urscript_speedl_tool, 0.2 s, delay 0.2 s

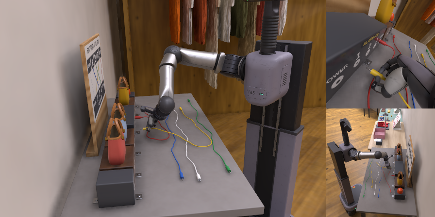R -94 533 1155, -43 90 -3, -7 0 100, 2, tips 15 28 90, 15 47 92, 6 38 53, -8 36 46. Base. Camera 562, -1 35 94, 100 4 0

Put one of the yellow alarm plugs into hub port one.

speedl(in_tool([0.037, -0.009, 0.013, 0.05, 0.00, -0.09]), a=5)
rq_move(255)
set_thumb([0.000, 0.000, 0.000])
set_index([0.000, 0.000, 0.000])
set_middle([0.000, 0.000, 0.000])
set_ring([0.000, 0.000, 0.000])
set_base([0.000, 0.000, 0.00])
